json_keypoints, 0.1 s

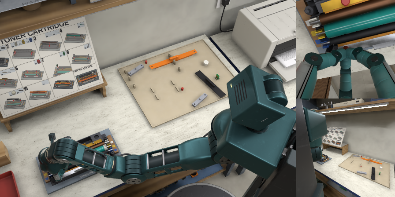R 568 303 71, 0 -1 -100, -97 -24 0, 0, tips 0 -6 152, 6 3 152, -5 3 153. Base. Camera 36 581 1252, 30 -51 -80, -85 -53 3
{"arm": {"points": [568.4, 304.5, 191.2, 578.0, 305.6, 71.1, 558.6, 300.9, 71.2], "thumb": [0.0, -6.4, 151.6], "index": [5.6, 3.2, 152.2], "middle": [-5.2, 3.0, 152.5]}, "base": [0.0, 0.0, 0.000]}

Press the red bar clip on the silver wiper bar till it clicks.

{"arm": {"points": [568.7, 304.9, 194.0, 583.5, 307.0, 73.9, 553.1, 299.6, 74.1], "thumb": [0.0, -17.4, 152.6], "index": [14.6, 8.2, 152.2], "middle": [-15.2, 9.0, 152.5]}, "base": [0.1, 0.0, 0.000]}
